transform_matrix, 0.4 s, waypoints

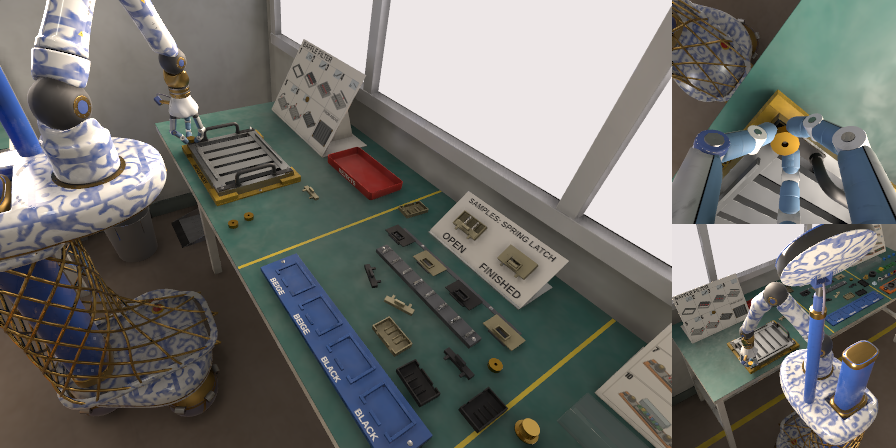R 346 233 45, 1 0 -100, 98 20 1, 18, tips 0 -16 145, 17 2 145, -11 14 145. Base. Camera 148 -963 677, 42 63 -66, 85 -52 6
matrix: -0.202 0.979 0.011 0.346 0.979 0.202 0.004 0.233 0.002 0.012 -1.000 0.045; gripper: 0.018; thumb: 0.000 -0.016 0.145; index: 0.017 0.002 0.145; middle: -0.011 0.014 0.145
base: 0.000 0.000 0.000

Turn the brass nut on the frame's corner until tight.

matrix: -0.185 0.983 0.010 0.347 0.983 0.185 0.003 0.232 0.001 0.010 -1.000 0.046; gripper: 0.027; thumb: 0.000 0.013 0.125; index: -0.025 -0.005 0.115; middle: 0.018 -0.020 0.112
